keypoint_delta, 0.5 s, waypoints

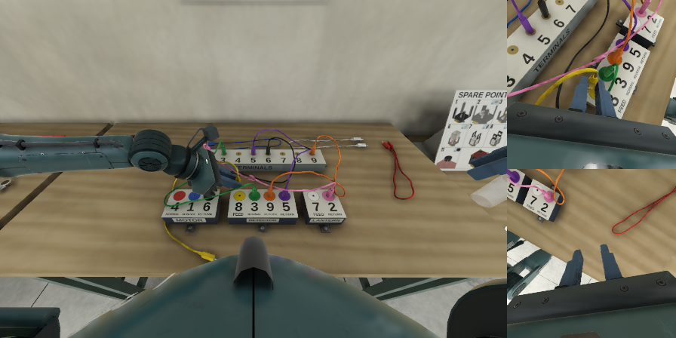R 413 217 215, -23 94 27, 75 0 66, 30. L -49 348 291, 65 72 25, 34 2 -94, 14. Base. Head 0 46. Camera 433, 0 72 70, 100 0 0

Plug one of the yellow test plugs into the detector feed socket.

R500500500 L503505485495500512503501487 B500500500 E501500
